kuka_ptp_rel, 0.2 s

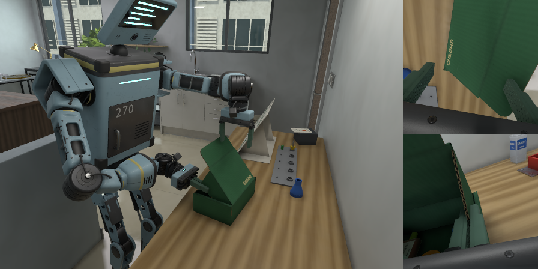R joints 53 25 -86 105 -36 -82 94, 502 -69 109, 98 -2 -18, -3 -100 -3, 2. L joints 95 13 -72 70 78 -103 -35, 544 68 258, 1 0 -100, -100 0 -1, 100. Torso joints 503. Base. Camera 889 -752 614, -48 80 -35, 85 52 2

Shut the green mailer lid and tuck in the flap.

R: PTP_REL {A1 0.00, A2 -0.04, A3 -0.02, A4 0.03, A5 -0.02, A6 -0.07, A7 -0.05}
R: GRIP(0.2)
L: PTP_REL {A1 -0.38, A2 0.38, A3 0.02, A4 1.01, A5 -0.08, A6 0.05, A7 0.56}
